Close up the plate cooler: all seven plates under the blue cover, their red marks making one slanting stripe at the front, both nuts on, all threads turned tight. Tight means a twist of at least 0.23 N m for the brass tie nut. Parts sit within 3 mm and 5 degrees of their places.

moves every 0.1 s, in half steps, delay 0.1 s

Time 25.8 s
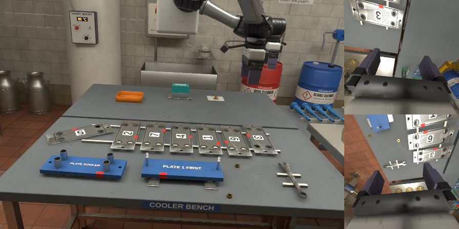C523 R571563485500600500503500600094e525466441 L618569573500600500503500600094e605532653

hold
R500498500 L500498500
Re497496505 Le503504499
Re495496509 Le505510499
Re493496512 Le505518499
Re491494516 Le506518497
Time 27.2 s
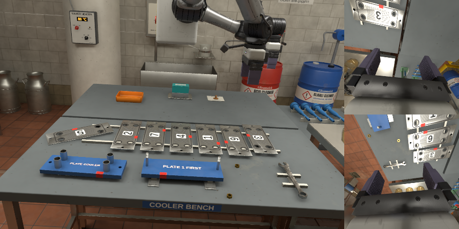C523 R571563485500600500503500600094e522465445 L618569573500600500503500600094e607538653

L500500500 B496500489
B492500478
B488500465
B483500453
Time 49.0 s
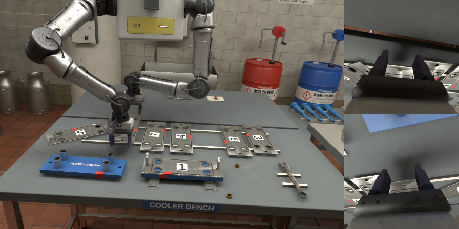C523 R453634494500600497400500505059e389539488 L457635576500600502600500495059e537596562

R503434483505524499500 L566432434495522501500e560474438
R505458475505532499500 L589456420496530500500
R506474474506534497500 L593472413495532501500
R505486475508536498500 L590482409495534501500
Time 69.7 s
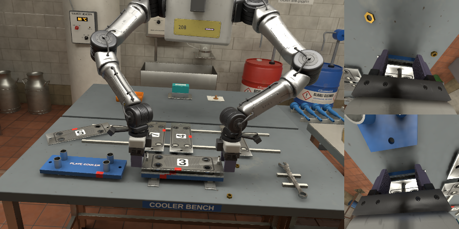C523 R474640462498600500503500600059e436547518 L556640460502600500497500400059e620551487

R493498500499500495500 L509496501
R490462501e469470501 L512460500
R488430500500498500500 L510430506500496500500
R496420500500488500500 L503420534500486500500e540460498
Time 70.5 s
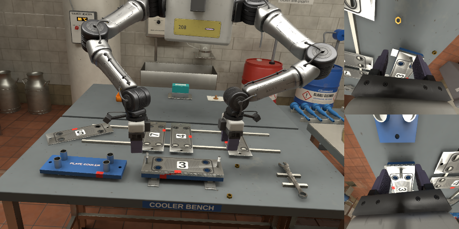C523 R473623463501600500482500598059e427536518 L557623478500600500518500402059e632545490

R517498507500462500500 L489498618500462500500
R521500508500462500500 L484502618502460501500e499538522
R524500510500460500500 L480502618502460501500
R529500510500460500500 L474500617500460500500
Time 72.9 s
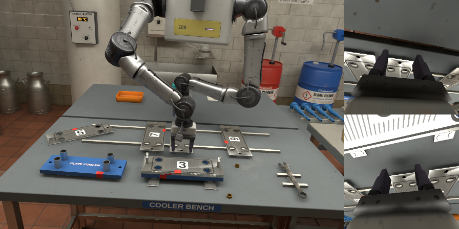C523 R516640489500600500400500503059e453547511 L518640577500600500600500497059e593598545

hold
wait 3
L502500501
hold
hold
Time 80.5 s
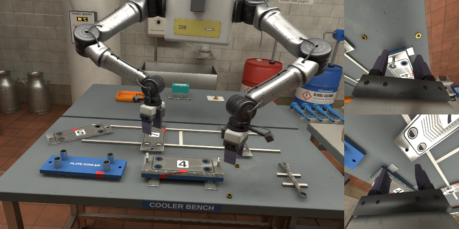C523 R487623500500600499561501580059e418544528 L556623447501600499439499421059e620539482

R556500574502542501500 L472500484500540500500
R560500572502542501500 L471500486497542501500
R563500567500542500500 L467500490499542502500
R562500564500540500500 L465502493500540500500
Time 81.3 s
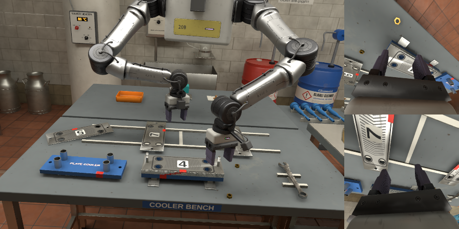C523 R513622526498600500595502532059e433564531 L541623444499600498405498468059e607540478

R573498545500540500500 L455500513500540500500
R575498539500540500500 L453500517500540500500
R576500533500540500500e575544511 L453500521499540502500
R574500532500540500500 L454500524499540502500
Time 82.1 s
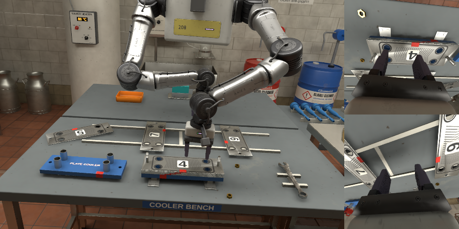C523 R540622539498600501599502483059e459580537 L525623452498600499401498516059e595540476

hold
L500500500
hold
B500498495
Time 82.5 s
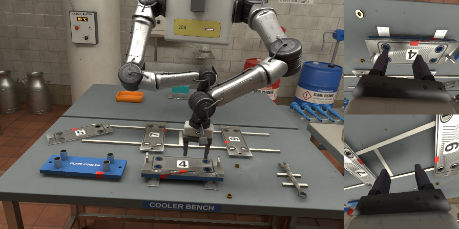C523 R540622539498600501598502483059e459580537 L525623452498600499401498517059e595540476

B501494485
B503490474
B504485463
R497500498 B505480453
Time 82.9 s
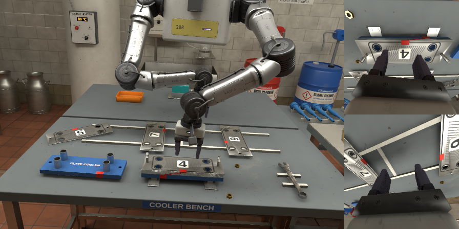C523 R533622538498600501597502476059e452580542 L512623453498600499403498523059e584540473

B507476444
B509473437
B511470430
B514468424
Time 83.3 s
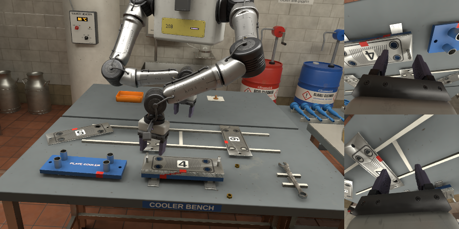C523 R513622539498600502591502460059e434580557 L478623458497600499408498540059e551540465

B517466420
R498500499 B519466417
B522467416
B524468416
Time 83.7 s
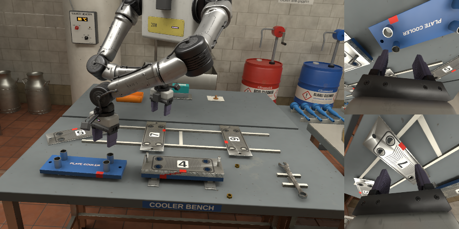C523 R485622543499600502579502439059e413580578 L432623473497600500420498560059e506540462

B524470418
B525473421
B525477425
B524480431
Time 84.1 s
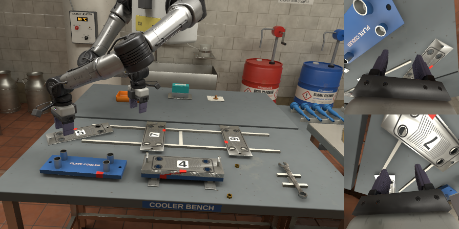C523 R460622549499600502564502423059e398580600 L392623492497600501436498577059e461540465

B522483438
B520487447
B516490456
B512493467
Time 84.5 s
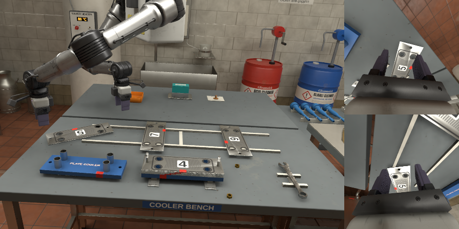C523 R443622554500600502551502414059e390580614 L367623509498600501449498586059e432540471

B509496477
B505498488
hold
hold
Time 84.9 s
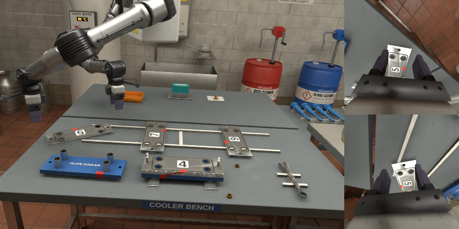C523 R439622555500600502547502412059e389580618 L361623514498600501453498588059e424540473

hold
hold
hold
hold
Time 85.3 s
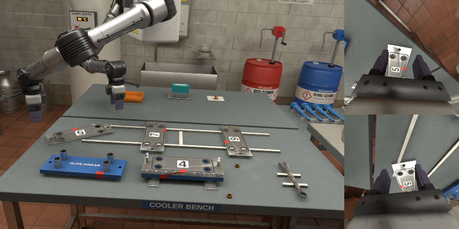C523 R439622555500600502547502412059e389580618 L362623514498600501453498588059e424540473

hold
R497520501 L497520501
R497544501 L496544502
R498566503 L498566503
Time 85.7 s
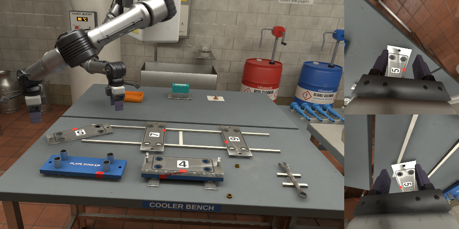C523 R439626555500600502547502412059e390581619 L361627514498600501453498588059e424543475

R501574503 L500574500
R499566502 L501566498
R498548499e508506502 L500550500
R498528499 L499528502
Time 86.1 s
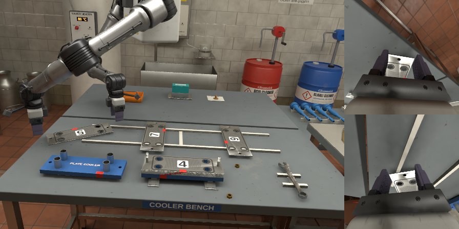C523 R439639556500600503547502412059e393584621 L361640514498600501453498588059e423551481

R498512499 L500512500
R500504500
hold
R500500500 L500500500
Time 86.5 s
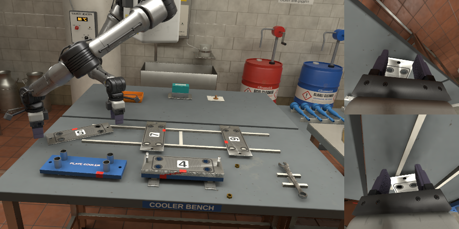C523 R439641555500600502547502412059e393584621 L361642514498600501453498588059e424552482

hold
R500502500 L500504500
R497514498503500499500 L502520501503500499500
R493528496507500500500 L503536502507500500500
R495536497 L504544500
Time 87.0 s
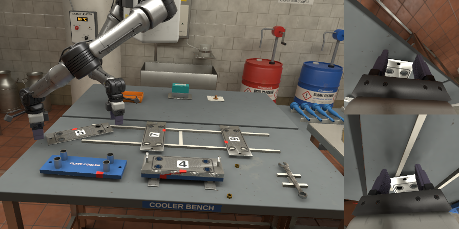C523 R438644555500600505547504412059e394584620 L362646514498600503453496588059e424554484

R498536496 L503540499
R493522496 L509524505
R485508494 L515508511
R481500489 L519502511
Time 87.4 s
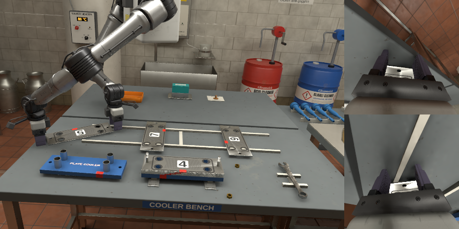C523 R436649554500600506547505412059e395585619 L363651515498600504453495588059e425557486

R482498492 L520500509e504492486
R483486493 L517488510
R482468492e480486495 L516470509
R482444492495502504500e473480496 L513446510500500496500
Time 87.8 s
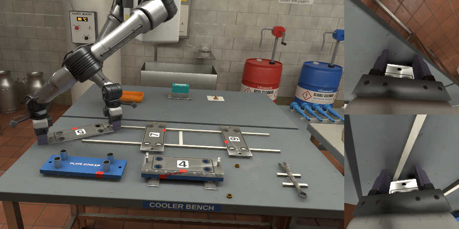C523 R436646554502600507547505412059e393584619 L364648515496600503453495588059e425554482

R482426492493500505500 L513426510498500496500
R482416492493500505500 L513414510498500496500
R482414492491502504500 L515412511498500496500
R483426490 L515424511499500495500
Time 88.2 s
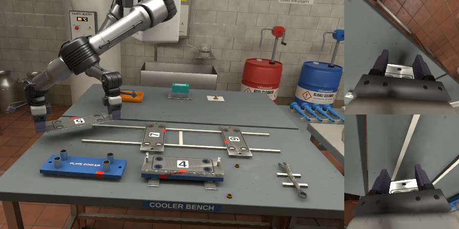C523 R436631554502600503547502412059e389581619 L364631515495600499453498588059e425544475

R483442493493500505500 L515440511499500495500
R483464493 L515468511
L515490511
hold
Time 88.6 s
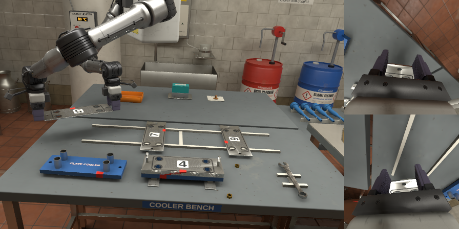C523 R436623554502600501547500412059e387580619 L364622515495600497453500588059e425540472

hold
B498500502
B494502509
B488506520
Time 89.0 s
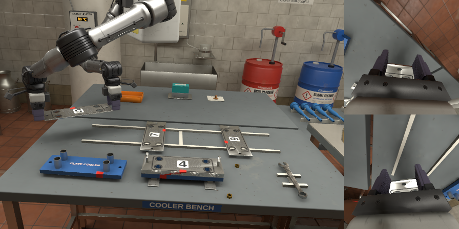C523 R437623554502600501548500412059e388580619 L365622514495600497452500588059e427540472

B481510532
B474513542
B469516551
B464521560
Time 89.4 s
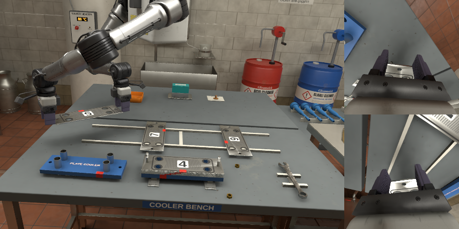C523 R452623549502600502558500418059e396580608 L385622502496600497442500582059e451540467

B460526567
B456530573
B455534578
B455539582
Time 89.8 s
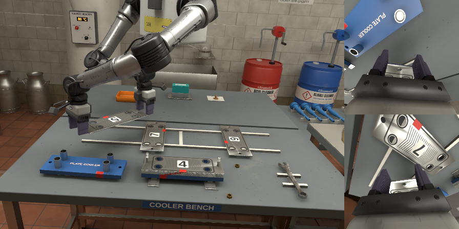C523 R482623543501600502573500432059e415580589 L426622483496600496427500568059e498540461

B456543584
B458546585
B461548584
B466548581
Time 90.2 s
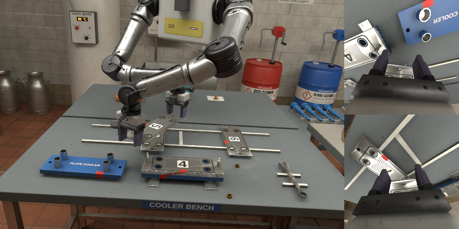C523 R520623537501600502587500452059e444580565 L480622465498600495413500549059e554540462

B471547576
B475545571
B480541565
B485536558
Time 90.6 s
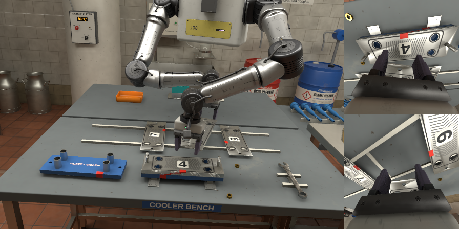C523 R553623534501600502596500471059e472580547 L529622456499600495404500529059e602540468

B489531549
B492525539
B495519528
B497511517
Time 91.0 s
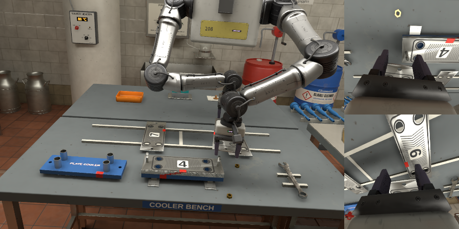C523 R571623534500600502598500482059e489580537 L556622453499600495402500518059e627540474

hold
hold
hold
hold
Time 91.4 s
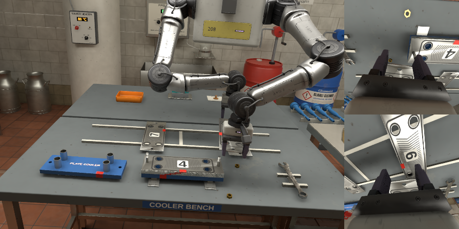C523 R571623534500600502599500483059e490580536 L558622453499600495401500517059e629540475

hold
hold
hold
R470498476496490500500 L504504509507490500500
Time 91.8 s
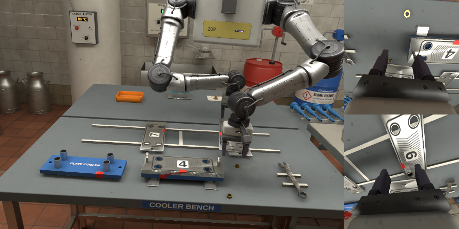C523 R572623534500600502599500483059e490580536 L558622453499600495401500517059e629540475

R444498469496478500500 L509504501507478500500
R418498461493470500500 L508502493504468500500
R410496456493466500500 L508502493504464500500
R406496454494462499500e411442485 L511504497506462501500
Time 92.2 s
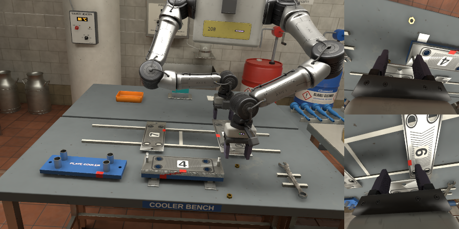C523 R558623531500600503600500503059e477574535 L561622449500600494400500497059e630540475

R406496450494462499500 L510504499506462501500
R409496445494462499500 L506502501506462501500
R411496443494462499500 L504502505506462501500
R413494440494462499500 L501502510506462501500
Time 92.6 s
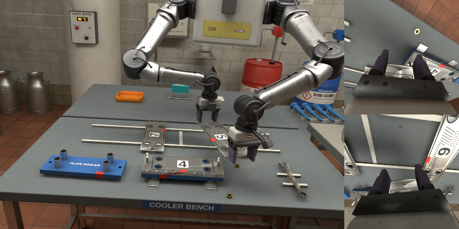C523 R539623524499600503595500531060e460562534 L564622445502600495405500470059e631541476

R415494436494462499500 L500502512505462503500
R418494434494462499500e443438502 L498502515505460503500
R420494430495462497500e451440501 L494500518505460503500
R424494428495462497500e458444501 L491500520505462503500
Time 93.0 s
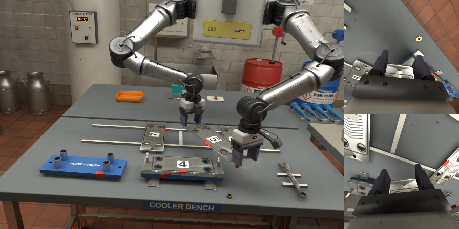C523 R521623513499600503583499555060e448550535 L566623445503600496417500444059e633543477

R427494427493462496500 L487500522505462503500
R431494425493462496500 L485498526505462503500
R433494424495462497500 L479498527505462503500e493504500
R437492421495462497500 L477498528504462505500
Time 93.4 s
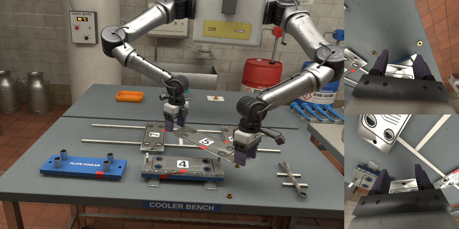C523 R504623501499600502565499576060e441541536 L566623447504600497435500424059e634544477

R442492420495462497500 L474498529502462504500
R448494419495462497500 L471496529502460504500
R451496418495462497500 L467496532504460505500
R455496418495462497500e510480478 L463494532504460505500
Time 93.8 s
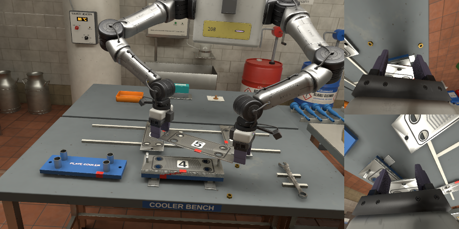C523 R490623486498600502542499591059e440536535 L564623451505600497458499409059e633546478

R460496418496462495500 L460496532504460505500
R463494416496460495500 L456496532501460505500
R469496419496462495500 L454494531501462505500
R479498432498468496500 L454494527501466505500
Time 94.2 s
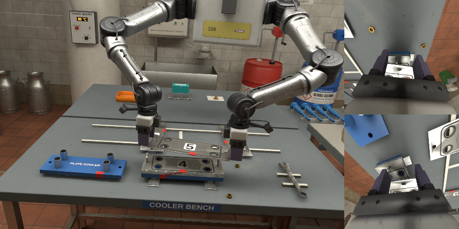C523 R478623470498600501516499599059e443534530 L559623457505600499484499401059e630548479

R490498446498474496500 L460494521501474505500
R504498465498484496500 L470494512501484505500
R513500482498492496500 L474494508501490505500
L479494504
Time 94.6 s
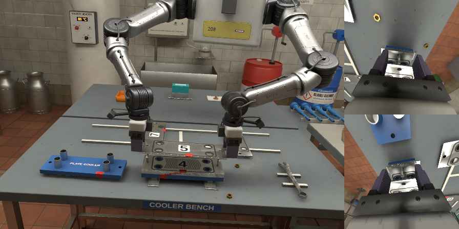C523 R474623463498600501504499600059e447535527 L556623459505600499497499400059e628550479

hold
hold
R521514496498498492500 L483504502501498505500
R521528496 L482516503501498503500
R522530499 L484520504e483506502
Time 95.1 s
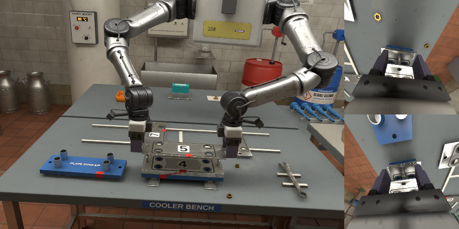C523 R474624462499600501503499600059e448537527 L556625459506600500497500400059e627551480

R522522499 L484516504
R521518496 L483512502501498505500
R522518499e512510495 L483512502
Re508502493
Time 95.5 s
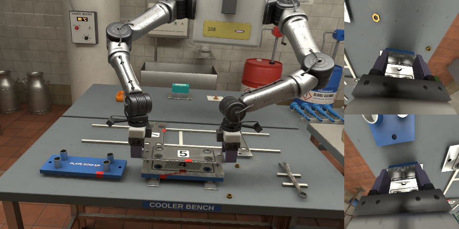C523 R474629462499600500503500600059e450540526 L556629460507600500498500400059e625552480

R522504499
L481494501
hold
R522504499 L483498502
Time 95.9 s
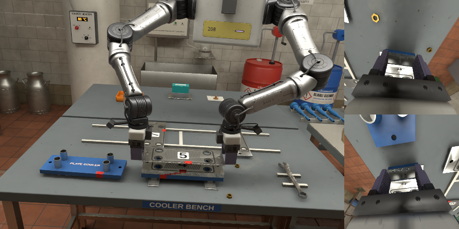C523 R474630462499600500503500600059e450539526 L556630460507600500497500400059e625552481

R522524499 L483518502
R522544499 L483538502
R516542500 L489538503
R510526499 L495520501
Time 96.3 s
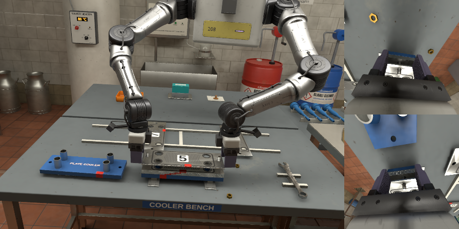C523 R474636462499600500503500600059e453544525 L556636460507600500497500400059e623556482

R499504497 L503498499
R488484500 L512480500
R489448507499502497500 L517446498499502502500
R501420522499506497500 L517422498499506502500
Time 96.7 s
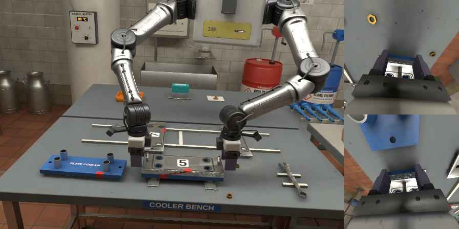C523 R473636462501600500503500600059e450542527 L558634460505600500498500400059e628554482

R525428549500518500500e443446529 L523428500499516502500
R542456583502528501500e448462537 L536458502502526501500
R555484604502532501500e456480539 L542484504503532499500
R560496607500534500500 L539496504502534501500
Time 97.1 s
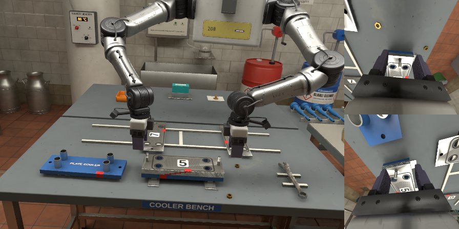C523 R479623474501600499516500599059e439534534 L563622460504600499484500401059e637547479

R562500604501534498500 L535500504500534500500e533484499
R565502603501534498500 L533500503500534500500e529482498
R566502601503534499500 L529502505500534500500
R568502598502534501500 L526502506502532501500
